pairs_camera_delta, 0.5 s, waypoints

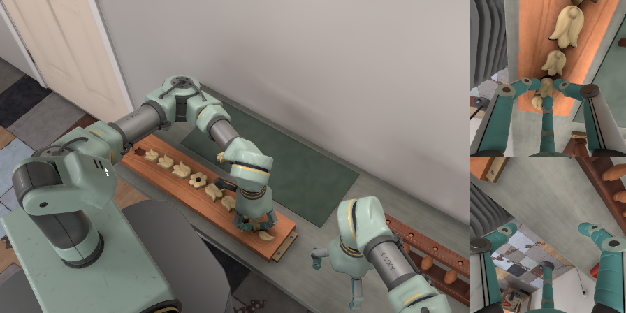R 234 249 1043, 7 58 81, 92 29 -28, 109, tips 0 -62 146, 54 31 147, -54 31 147. L 51 159 1223, 7 58 81, -4 -81 58, 24, tips 0 19 146, 18 -11 146, -17 -10 147. Base. Camera 1134, -7 -58 -81

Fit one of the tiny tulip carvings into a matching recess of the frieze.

R: position x=+0 y=+0 z=+0 grip=+1 thumb thumb_x=+0 thumb_y=+0 thumb_z=+0 index index_x=+1 index_y=+0 index_z=+0 middle middle_x=+0 middle_y=+0 middle_z=+0 | L: position x=+0 y=+5 z=+8 grip=+2 thumb thumb_x=+0 thumb_y=+2 thumb_z=+0 index index_x=+2 index_y=-1 index_z=+0 middle middle_x=-1 middle_y=-1 middle_z=+0 | base forward=+0 left=+0 turn_left=+0.0
